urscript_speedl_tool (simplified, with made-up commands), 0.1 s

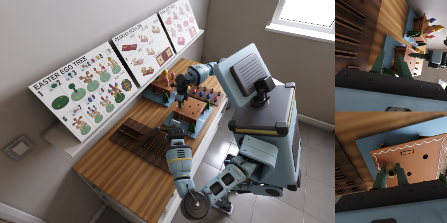R 82 876 864, 0 100 0, 51 0 86, 25. L 1 836 644, -14 66 74, 37 -66 65, 33. Base. Camera 1858, -1 74 68, 100 1 0

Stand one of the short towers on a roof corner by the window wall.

right: speedl(in_tool([0.000, 0.001, 0.026, 0.00, 0.00, 0.00]), a=5)
right: rq_move(200)
left: speedl(in_tool([0.000, 0.000, 0.000, 0.00, 0.00, 0.00]), a=5)
left: rq_move(179)
set_base([0.000, 0.000, 0.00])
